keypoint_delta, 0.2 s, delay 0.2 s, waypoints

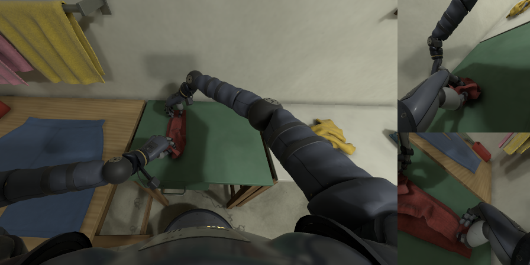R -120 527 494, 0 100 0, -100 0 3, 21, tips 15 29 124, 21 64 125, 4 65 126, -12 65 122, -28 67 109. L -119 511 278, 20 93 32, -50 38 -78, 0, tips 16 -49 120, 21 -64 127, 3 -62 127, -13 -55 123, -28 -55 109. Base. Head -3 54. Camera 1344, 0 81 59, 100 0 0

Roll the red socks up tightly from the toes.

R501502501505499500496499500t500500500i499501501m500500499r500500500l500500500 L499502496500499500500500500t506470480i499530487m502516492r500502499 B500500500 E501499
